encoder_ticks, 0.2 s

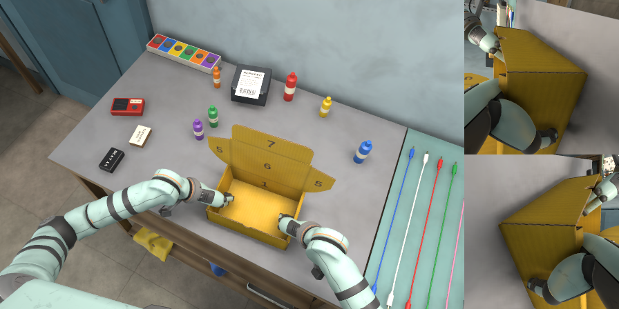R joints 41 42 -41 107 70 -67 -31, 514 -102 24, 56 -7 -82, -2 99 -10, 4, tips 13 33 102, 17 50 104, 3 50 104. L joints 30 38 -30 112 66 -69 -30, 497 115 25, 56 4 -83, -8 100 0, 13, tips 12 -27 103, 18 -53 104, 4 -53 103. Torso joints 235. Base. Camera 167 -96 903, 46 24 -86, 44 -90 -1
2519,2527,1587,3267,2842,1291,1691,4,13,33,102,17,50,104,3,50,104,2395,2482,1706,3328,2796,1268,1703,13,12,-27,103,18,-53,104,4,-53,103,235,0,0,2048

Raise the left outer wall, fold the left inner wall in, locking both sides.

2517,2526,1587,3261,2841,1297,1682,0,18,53,93,17,39,100,4,45,102,2390,2479,1706,3318,2792,1283,1683,0,15,-46,96,17,-42,100,4,-50,103,234,0,0,2048
